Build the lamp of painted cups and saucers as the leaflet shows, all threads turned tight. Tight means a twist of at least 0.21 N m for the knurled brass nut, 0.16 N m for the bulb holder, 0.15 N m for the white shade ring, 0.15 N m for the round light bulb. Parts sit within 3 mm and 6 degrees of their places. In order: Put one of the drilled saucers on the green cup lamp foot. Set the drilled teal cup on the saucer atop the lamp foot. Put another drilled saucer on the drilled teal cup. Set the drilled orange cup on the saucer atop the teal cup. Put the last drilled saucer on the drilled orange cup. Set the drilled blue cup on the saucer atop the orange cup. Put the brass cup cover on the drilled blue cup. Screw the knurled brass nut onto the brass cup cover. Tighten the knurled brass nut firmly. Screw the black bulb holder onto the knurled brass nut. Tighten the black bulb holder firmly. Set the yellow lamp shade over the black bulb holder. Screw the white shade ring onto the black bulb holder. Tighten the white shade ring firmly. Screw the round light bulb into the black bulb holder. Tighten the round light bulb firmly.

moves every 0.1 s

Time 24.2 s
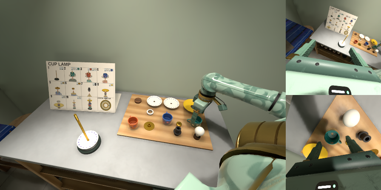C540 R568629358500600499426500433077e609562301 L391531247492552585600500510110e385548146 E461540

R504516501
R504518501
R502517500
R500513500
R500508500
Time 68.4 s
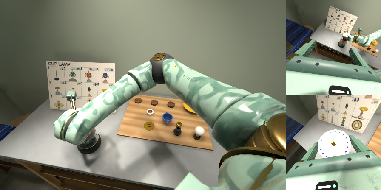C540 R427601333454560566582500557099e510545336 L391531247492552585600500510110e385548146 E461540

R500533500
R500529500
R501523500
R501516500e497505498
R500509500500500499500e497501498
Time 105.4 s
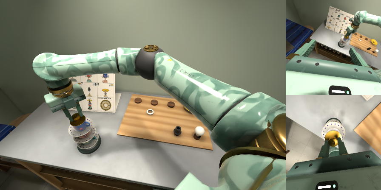C540 R429598331500600500582500557027e501537332 L391530247492552585600500510110e385548146 E461540

R501500501499555499500
R501500501500555499500
R501500501500555499500e498484497
R501500501500555499500
R501500500500555499500
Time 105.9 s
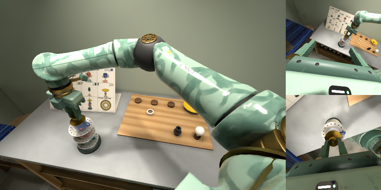C540 R429598331500600500595500468027e501530331 L392530247492552585600500510110e385548146 E461540

R501500500499555499500
R501500500499555499500e495485494
R502500500499555499500
R502500500499555499500
R502500499499555499500e498494497
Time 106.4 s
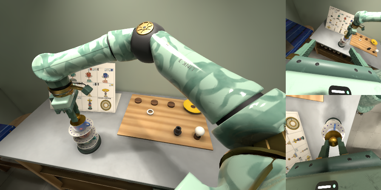C540 R429598331500600500519500402027e499523328 L391530247492552585600500510110e385548146 E461540

R501500499499555499500e498501499
R501500499498555499500e498503500
R501500499498554499500e500502500
R501500499499554500500e501501501
R501500499499555500500e500499500
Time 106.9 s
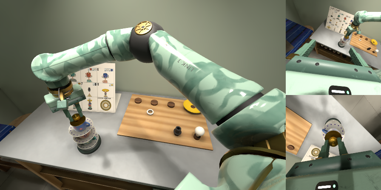C540 R429598331500600500418500443027e499523328 L391531247492552585600500510110e385548146 E461540

R501500499499555500500e498500500
R501500499499554500500e500501501
R501500499499550500500e500504502
R500500499499531500500
R500500499499511500513
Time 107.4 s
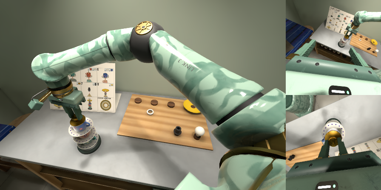C540 R429598331500600500403500525027e499523328 L391530247492552585600500510110e385548146 E461540

hold
hold
hold
hold
hold
R501499500500477500500
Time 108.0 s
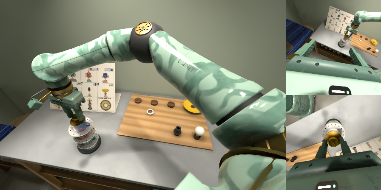C540 R429598331501600499404501529040e498523328 L391531247492552585600500510110e385548146 E461540

R501499500500454500500
R501500500500446501500
R501500500500445501500
R501500500501445500500
R500500500501446500500
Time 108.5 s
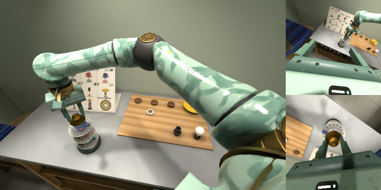C540 R429598331501600499416500446040e500531330 L391531247492552585600500510110e385548146 E461540

R500499500500446501500
R501499501500446501500
R501500500500446500500
R501500499501445500500
R500500500501445501500e501509501
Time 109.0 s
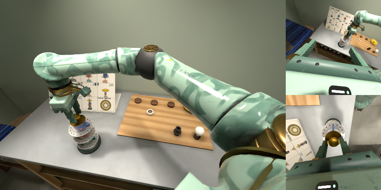C540 R429598331501600499505499400040e501539332 L391531247492552585600500510110e385548146 E461540

R500500500500446501500
R501499500500446500500
R501499500500446500500
R500500499501446501500
R500500500501445501500
